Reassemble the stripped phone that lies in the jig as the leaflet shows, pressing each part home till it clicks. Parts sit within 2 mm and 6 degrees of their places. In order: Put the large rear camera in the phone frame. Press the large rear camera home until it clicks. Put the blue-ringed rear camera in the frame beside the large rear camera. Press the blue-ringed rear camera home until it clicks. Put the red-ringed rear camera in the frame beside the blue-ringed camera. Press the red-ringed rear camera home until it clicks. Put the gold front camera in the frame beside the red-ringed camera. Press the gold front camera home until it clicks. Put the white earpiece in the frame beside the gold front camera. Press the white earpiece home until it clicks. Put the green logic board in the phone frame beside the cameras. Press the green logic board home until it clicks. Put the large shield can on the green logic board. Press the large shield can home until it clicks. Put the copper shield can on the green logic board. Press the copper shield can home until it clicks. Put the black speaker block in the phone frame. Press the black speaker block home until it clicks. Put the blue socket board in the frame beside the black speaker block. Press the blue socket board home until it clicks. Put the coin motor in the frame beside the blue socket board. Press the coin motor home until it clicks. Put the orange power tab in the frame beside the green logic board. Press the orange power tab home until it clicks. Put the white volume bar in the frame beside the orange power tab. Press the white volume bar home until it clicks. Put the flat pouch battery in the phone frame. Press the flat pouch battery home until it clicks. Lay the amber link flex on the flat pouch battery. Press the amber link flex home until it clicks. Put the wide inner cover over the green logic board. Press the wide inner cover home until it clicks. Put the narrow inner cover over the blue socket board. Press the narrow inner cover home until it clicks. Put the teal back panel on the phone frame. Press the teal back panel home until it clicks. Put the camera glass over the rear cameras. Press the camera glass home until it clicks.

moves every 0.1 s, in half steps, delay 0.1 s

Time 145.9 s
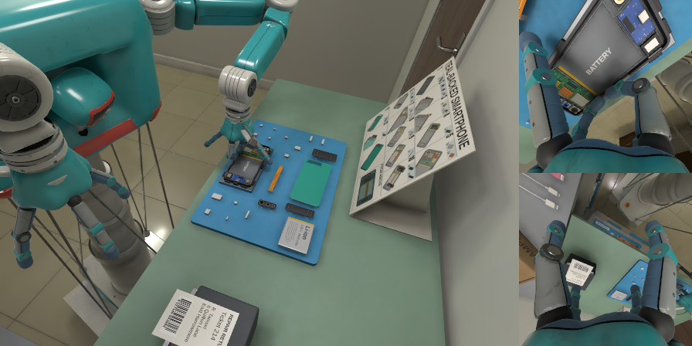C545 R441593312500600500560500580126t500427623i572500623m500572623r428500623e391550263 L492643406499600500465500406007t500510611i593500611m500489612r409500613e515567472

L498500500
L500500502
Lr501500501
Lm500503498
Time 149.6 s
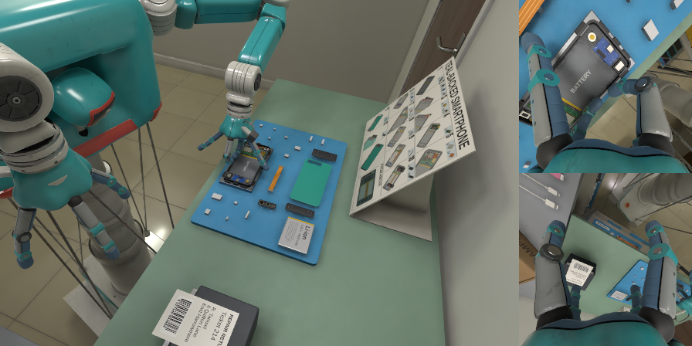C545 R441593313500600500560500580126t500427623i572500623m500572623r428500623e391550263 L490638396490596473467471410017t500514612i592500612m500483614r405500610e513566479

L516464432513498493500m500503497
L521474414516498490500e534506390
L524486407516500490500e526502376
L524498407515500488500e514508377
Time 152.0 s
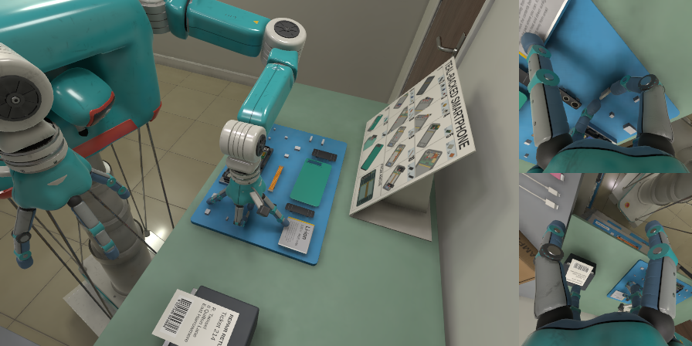C545 R442593312500600500560500580126t500427623i572500623m500572623r428500623e391550263 L500646358506600497465499406024t500518611i592500612m500481612r405500610e517574427

hold
Lt500499499m500502499r499500499
L500498502t500499500i503500497r498500498
Lt500495500i504500496m500505500r499500499
Lm500505500
Lt500495500m500505500
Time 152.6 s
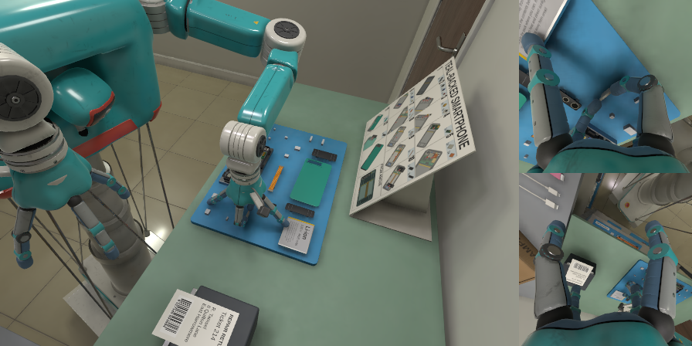C545 R441593312500600500560500580126t500427623i572500623m500572623r428500623e391550263 L500646358506600497465499406018t500515611i592500612m500484612r405500610e517574428

Lt500500499i504500497m500502498r499500499
Li502500498r501500500
Li501500499
hold
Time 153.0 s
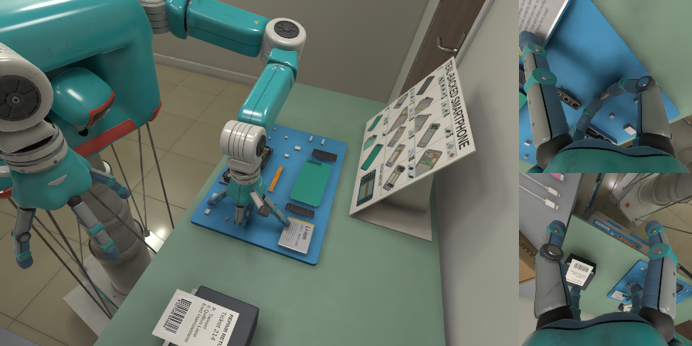C545 R442593312500600500560500580126t500427623i572500623m500572623r428500623e391550263 L500646358506600497465499406017t500516611i594500611m500485611r407500612e517574428

Li497500502r499500499
L498498500
L498496500
L499484502
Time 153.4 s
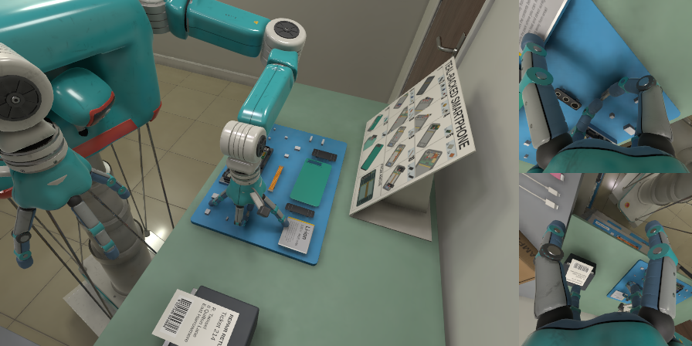C545 R441593312500600500560500580126t500427623i572500623m500572623r428500623e391550263 L500646358506600497465500406017t500516611i591500613m500485610r409500613e517574428

L496470509t500499500i499500501m500501500
L491466529
L486470551
L482476568
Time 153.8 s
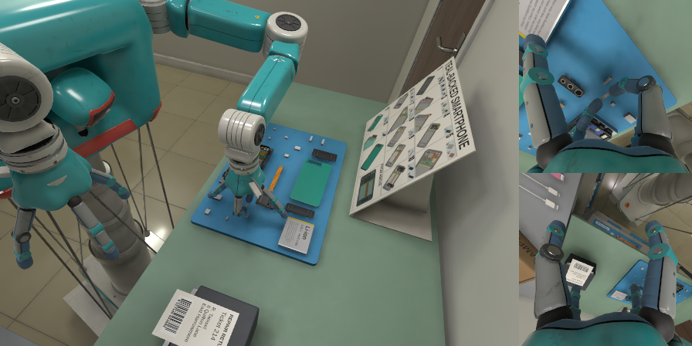C545 R441593312500600500560500580126t500427623i572500623m500572623r428500623e391550263 L498639366506600497465499406017t500515611i590500614m500485611r410500614e519571433

L479484580t500499499m500502499
L477490586
L477494588
L478498584502502500500
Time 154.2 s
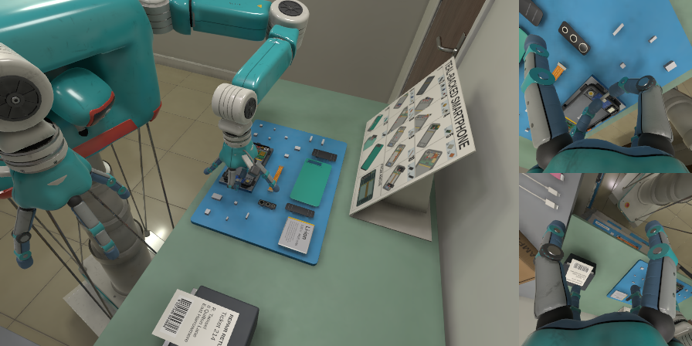C545 R441593312500600500560500580126t500427623i572500623m500572623r428500623e391550263 L494638382506600497465499406017t500515611i590500614m500485611r410500614e520568449

L479504580
L482508567
L485512555
L491512537
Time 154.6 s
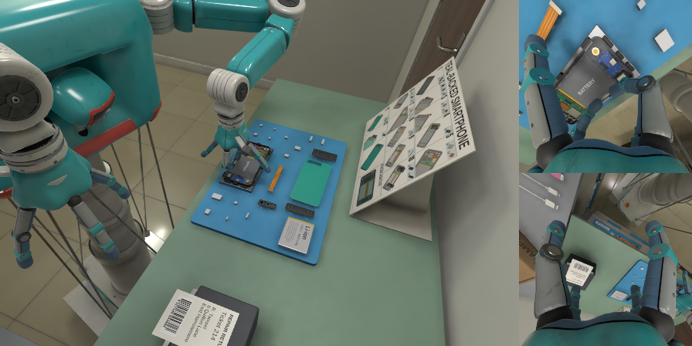C545 R441593312500600500560500580126t500427623i572500623m500572623r428500623e391550263 L491640397506600497464500407017t500515611i590500614m500485611r410500614e518567461

L493512520
L496508509
hold
hold
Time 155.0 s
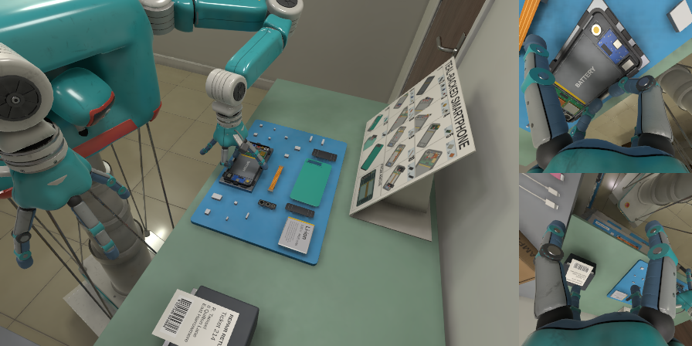C545 R441593312500600500560500580126t500427623i572500623m500572623r428500623e391550263 L490642399506600498464500407017t500515611i590500614m500485611r410500614e518568464

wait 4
L498500500
L496502501500498500500
L497502503
L499502502
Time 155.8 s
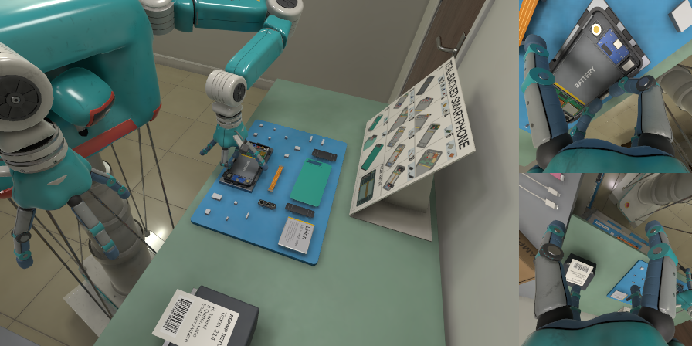C545 R441593312500600500560500580126t500427623i572500623m500572623r428500623e391550263 L490642399506600498465500406017t500515611i590500614m500485611r410500614e518569463

L498502500
hold
hold
L500500502
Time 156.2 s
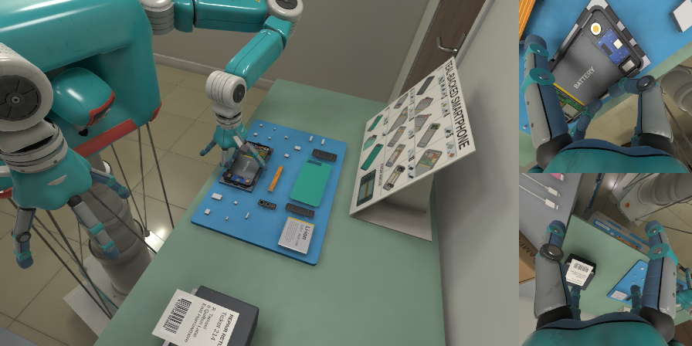C545 R441593312500600500560500580126t500427623i572500623m500572623r428500623e391550263 L490643399506600498465500406017t500515610i590500614m500484611r410500614e518569463

hold
Lt500500501r498500498
Lm500501499r499500499
L498500500t500501500m500499500r499500500
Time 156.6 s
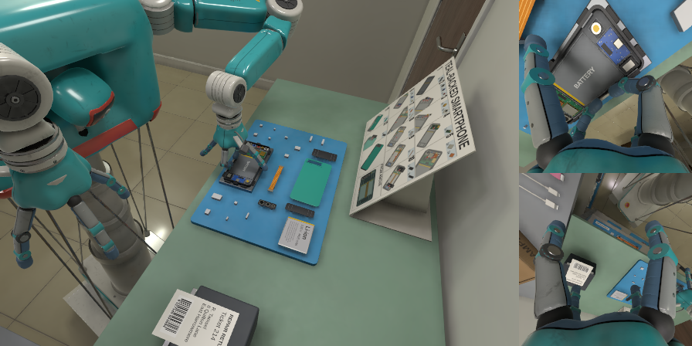C545 R441593312500600500560500580126t500427623i572500623m500572623r428500623e391550263 L490643400506600498465500406017t500515611i590500614m500485611r411500615e518569464

Lt500502499m500497500
hold
Lt500501500r499500500
Lm500498501
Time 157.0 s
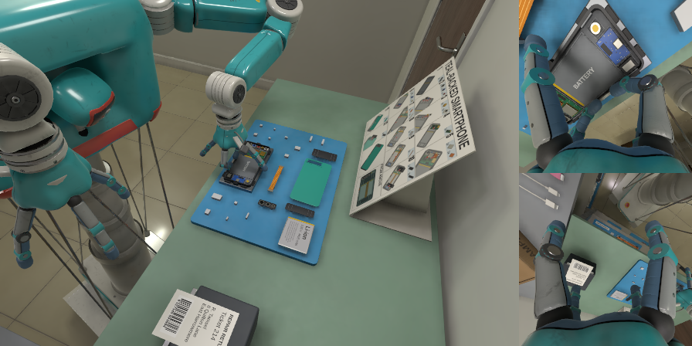C545 R441593312500600500560500580126t500427623i572500623m500572623r428500623e391550263 L490643399506600498465500406021t500517610i590500614m500483610r409500613e518569463

hold
hold
L499484496495500503500r499500499
L496472491491500506500m500498502
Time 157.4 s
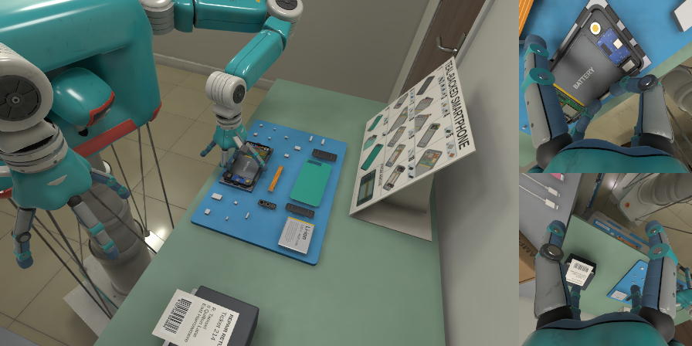C545 R442593312500600500560500580126t500427623i572500623m500572623r428500623e391550263 L490641399505600496465497406022t500517610i590500614m500482611r412500615e518569464

L492474484484500510500i502500498m500499500r496500497e497482521
L490484478477500514500t500501501i504500497r493500495e493490529
L490492476473502517500i505500496e489500532
L490498476475502515500i504500497r494500495e492502527
